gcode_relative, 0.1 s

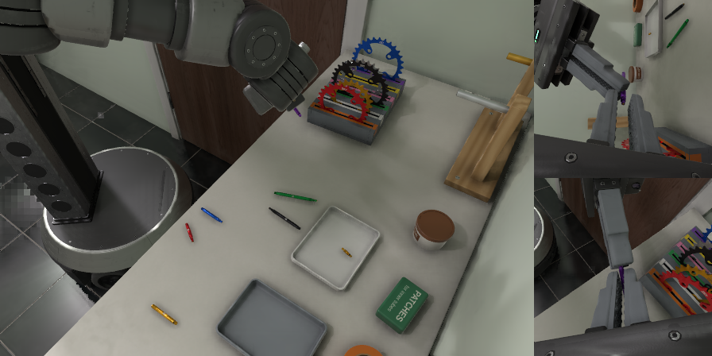R 583 -333 141, 7 73 -68, 85 31 42, 5. L 574 -302 135, 42 -89 -17, 7 22 -97, 13. Camera 527 -906 594, 3 63 -78, 100 -8 -3

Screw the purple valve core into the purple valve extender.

T1 G91 G1 X0.0 Y0.0 Z0.0 A0.0 B0.0 C0.0 S0.0
T2 G91 G1 X-0.9 Y-0.4 Z0.0 A-5.1 B11.6 C1.8 S13.1
